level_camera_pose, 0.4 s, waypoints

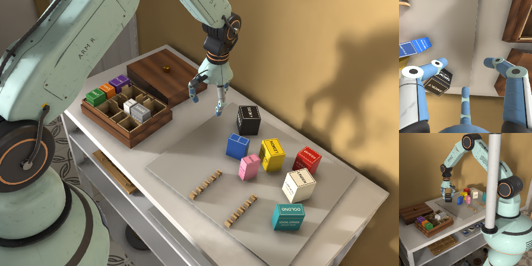R 74 705 839, -2 100 2, -35 -2 94, 79, tips 0 -47 147, 41 23 146, -41 24 146. Base. Camera 824, 4 71 71, 100 -5 0
R518676460498600502465498594079t500500500i500500500m500500500 B500500500

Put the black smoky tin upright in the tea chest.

R545678461500600500490500600079
